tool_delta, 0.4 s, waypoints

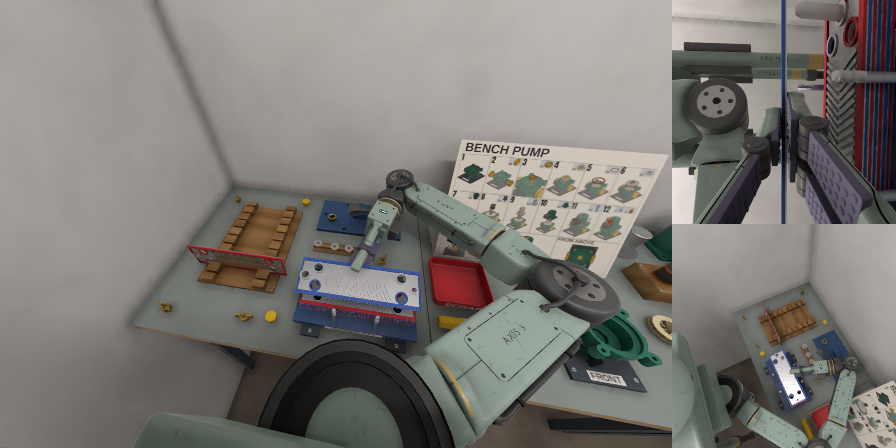R 45 401 250, -49 15 -86, 3 99 15, 3. Base. Camera 517, 0 74 67, 100 0 0

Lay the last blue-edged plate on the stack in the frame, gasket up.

R498519503500500500497 B500500500
